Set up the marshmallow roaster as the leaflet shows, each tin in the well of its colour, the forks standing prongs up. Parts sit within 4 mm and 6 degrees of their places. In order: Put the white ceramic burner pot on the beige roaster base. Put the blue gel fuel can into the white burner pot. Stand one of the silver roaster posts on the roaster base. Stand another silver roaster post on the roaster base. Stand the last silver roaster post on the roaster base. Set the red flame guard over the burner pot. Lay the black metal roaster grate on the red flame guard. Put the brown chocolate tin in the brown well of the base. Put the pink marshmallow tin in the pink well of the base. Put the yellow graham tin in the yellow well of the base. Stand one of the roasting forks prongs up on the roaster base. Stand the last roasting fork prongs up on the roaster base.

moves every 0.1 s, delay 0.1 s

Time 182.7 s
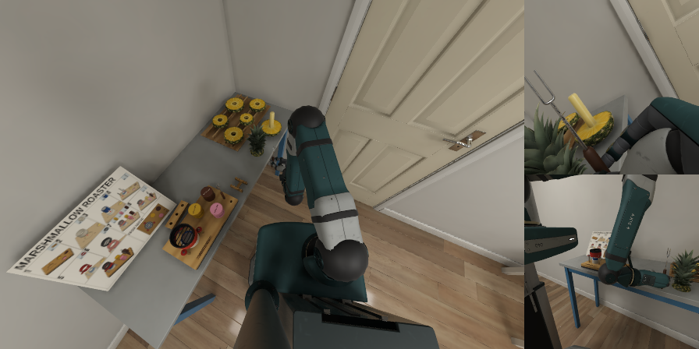C561 R519692373427528562565502576001t515535624i516556626m507545563e535593338

B511499464
B507500479
R499499499
hold
hold
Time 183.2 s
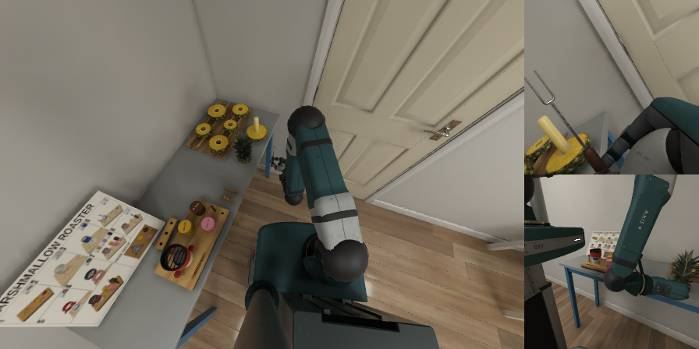C561 R519692373427528562565502576001t515535624i516556626m507545563e535593338

hold
hold
R500497500
R500491500e500492500
R500484500e500485501
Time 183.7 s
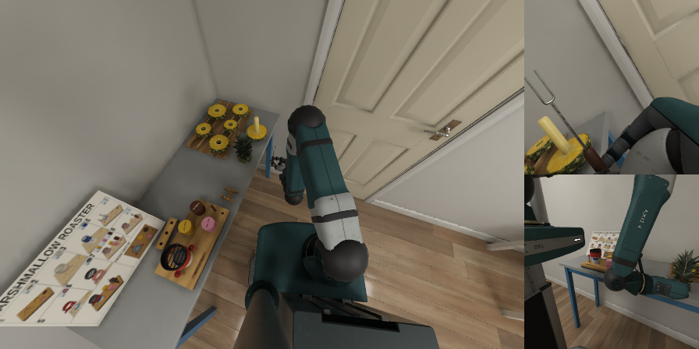C561 R519691373427528562565502576001t515535624i516556626m507545563e535592338

R500479500e500479501
R500474500e500474499
R500471500e500471498
R500473499e500473499
R500477499e500477500
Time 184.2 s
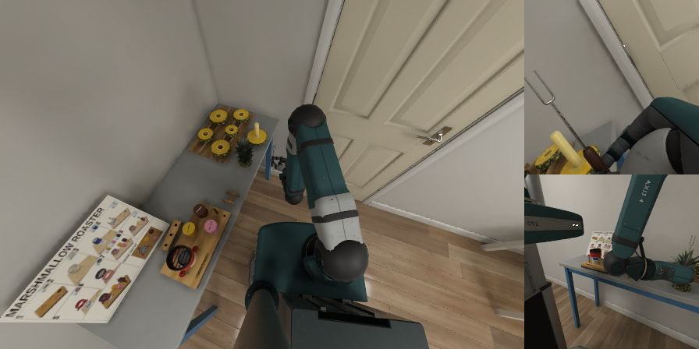C561 R519690373427528562565502576001t515535624i516556626m507545563e535591338

R500479500e500479500
R500480501e500480500
R500480500e500480500
R500481500e500481500
R500485500e500485501
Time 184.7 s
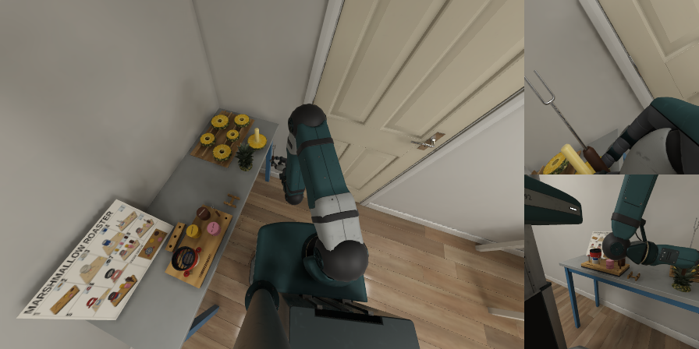C561 R519690373427528562565502576001t515535624i516556626m507545563e535591338

R500491500e499492502
hold
hold
hold
hold
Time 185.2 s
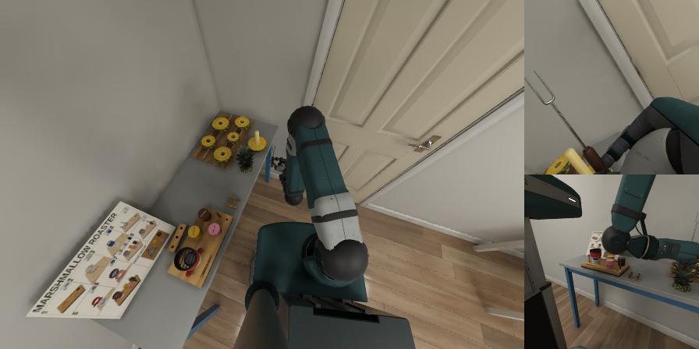C561 R519692373427528562565502576001t515535624i516556626m507545563e535593338

R499500499
R494502494500498500500
R488505487500496500500
R480508479500494500500
R472511472500491500500
R468513468500490500500
